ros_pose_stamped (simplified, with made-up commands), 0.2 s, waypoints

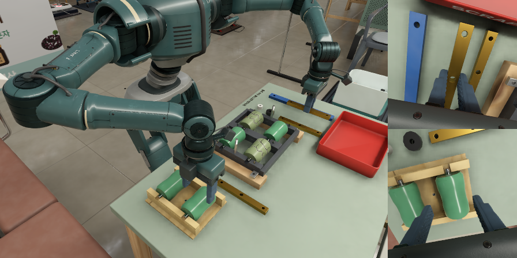R 409 -319 88, 0 0 -100, 100 1 0, 64. L 457 238 60, 0 0 -100, 1 -100 0, 17. Base. Camera 672 -632 600, -52 59 -62, 75 66 -1
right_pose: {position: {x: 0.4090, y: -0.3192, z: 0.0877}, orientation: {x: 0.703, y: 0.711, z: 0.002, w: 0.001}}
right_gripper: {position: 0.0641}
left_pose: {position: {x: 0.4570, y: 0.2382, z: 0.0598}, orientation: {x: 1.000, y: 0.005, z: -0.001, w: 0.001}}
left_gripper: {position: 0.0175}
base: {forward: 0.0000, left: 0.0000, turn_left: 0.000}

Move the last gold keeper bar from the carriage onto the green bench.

right_pose: {position: {x: 0.4092, y: -0.3188, z: 0.0882}, orientation: {x: 0.703, y: 0.711, z: 0.002, w: 0.001}}
left_pose: {position: {x: 0.4594, y: 0.2454, z: 0.0296}, orientation: {x: 1.000, y: 0.004, z: 0.001, w: 0.000}}
left_gripper: {position: 0.0125}
base: {forward: -0.0005, left: -0.0001, turn_left: 0.000}
